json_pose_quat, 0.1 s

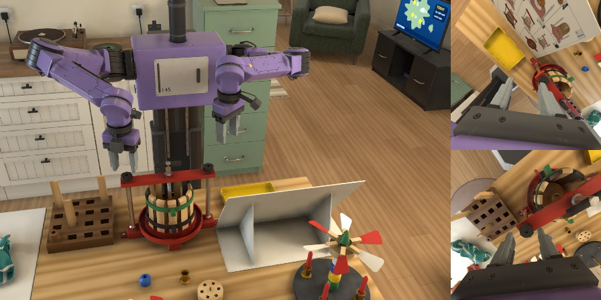R 521 -233 280, 0 0 -100, 39 92 0, 47. L 505 81 344, -1 1 -100, 60 -80 -1, 51. Base. Camera 1557 -207 1019, -80 22 -56, 24 97 3
{"right": {"position": [0.521, -0.233, 0.280], "rotation": [0.001, -0.200, -0.980, -0.001], "gripper": 0.047}, "left": {"position": [0.505, 0.081, 0.344], "rotation": [0.004, -0.948, -0.318, 0.004], "gripper": 0.051}, "base": [0.000, 0.000, 0.000]}

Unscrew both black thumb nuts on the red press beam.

{"right": {"position": [0.521, -0.234, 0.280], "rotation": [0.000, -0.200, -0.980, -0.002]}, "left": {"position": [0.515, 0.048, 0.322], "rotation": [-0.001, -0.998, -0.058, 0.000], "gripper": 0.048}}
